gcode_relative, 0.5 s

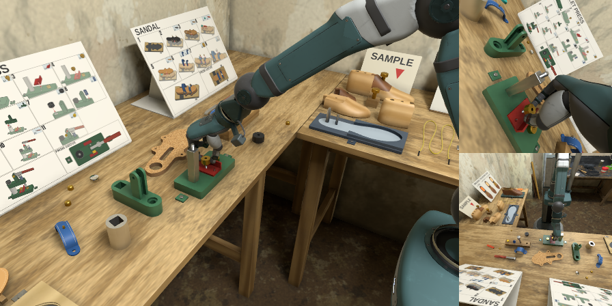R 630 -3 56, 5 -20 -98, 97 26 0, 10, tips 15 28 124, 15 61 125, 7 45 63. Base. Camera 217 602 554, 41 -73 -55, -86 -51 3

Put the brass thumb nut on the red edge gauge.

G91 G1 X0.1 Y0.4 Z-6.6 A1.6 B0.2 C-2.0 S0.0
